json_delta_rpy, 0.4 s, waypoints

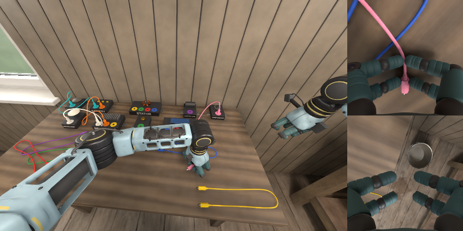R 482 -375 147, 17 6 -98, 34 -94 0, 22, tips 19 -19 109, 19 20 109, -19 19 109, -19 -20 109. L 408 -64 -8, 3 -3 -100, -77 -63 0, 0, tips 19 7 109, 19 -9 109, -19 -14 108, -19 13 108. Base. Camera 134 5 528, 73 6 -68, 8 -100 0

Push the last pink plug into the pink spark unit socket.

{"right": {"position": {"x": 1.0, "y": -0.2, "z": -0.5}, "rotation": {"roll": 0.0, "pitch": 0.1, "yaw": 0.0}, "thumb": {"thumb_x": 0.0, "thumb_y": 0.2, "thumb_z": -0.2}, "index": {"index_x": 0.0, "index_y": 0.1, "index_z": 0.1}, "middle": {"middle_x": 0.0, "middle_y": 0.7, "middle_z": 0.1}, "ring": {"ring_x": 0.0, "ring_y": 0.2, "ring_z": 0.1}}, "left": {"position": {"x": 0.6, "y": 0.8, "z": -5.7}, "rotation": {"roll": 0.1, "pitch": 0.2, "yaw": 0.1}, "thumb": {"thumb_x": 0.0, "thumb_y": -15.8, "thumb_z": -16.1}, "index": {"index_x": 0.0, "index_y": 23.5, "index_z": -24.9}, "middle": {"middle_x": 0.0, "middle_y": 23.6, "middle_z": -21.8}, "ring": {"ring_x": 0.0, "ring_y": -23.5, "ring_z": -21.8}}, "base": {"forward": 0.0, "left": -0.1, "turn_left": 0.0}}
